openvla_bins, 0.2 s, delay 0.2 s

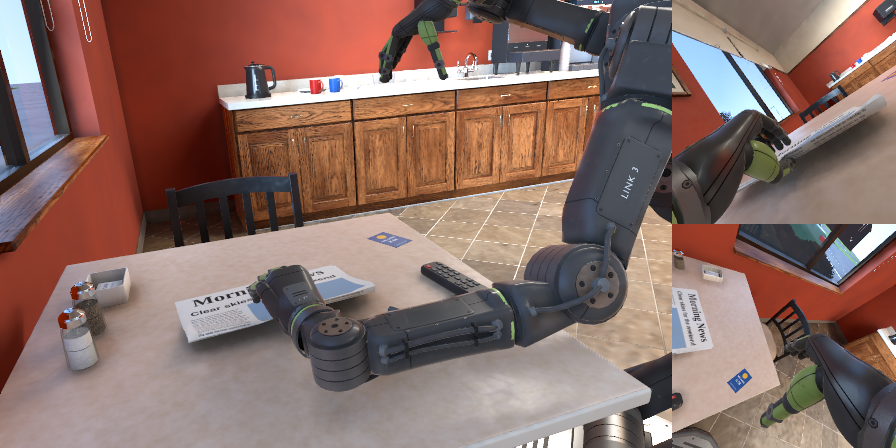R 148 -286 937, 7 94 33, -89 -9 45, 96, tips 15 -12 123, 21 106 124, 4 106 125, -13 107 122, -28 104 102. L -76 125 752, -30 39 87, 33 90 -29, 20, tips 15 -30 124, 21 -65 125, 4 -66 125, -13 -64 122, -29 -66 110. Camera 393, -6 -94 -33

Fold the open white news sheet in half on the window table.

128 128 128 128 128 128 255 128 128 128 128 128 128 128 128 128 128 128 128 128 128 128 129 128 126 128 128 128 81 128 130 128 128 126 128 128 127 128 128 126 128 128 126 128
